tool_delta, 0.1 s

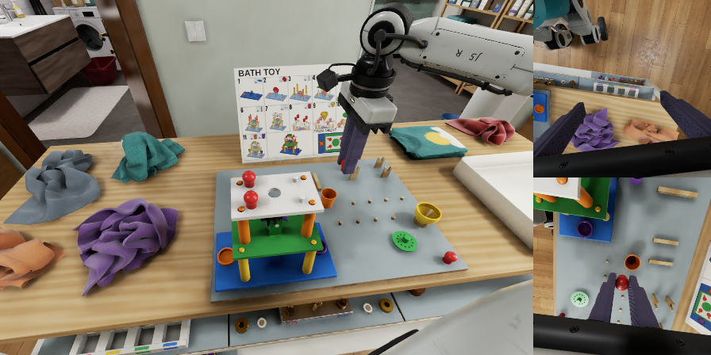R 178 338 408, 0 100 1, -12 -1 99, 21. L -407 165 20, 0 100 0, -91 0 -41, 128. Base. Head -24 43. Camera 520, 0 68 73, 100 0 0

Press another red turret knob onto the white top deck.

R533479467501500500479 L500500500 E499500
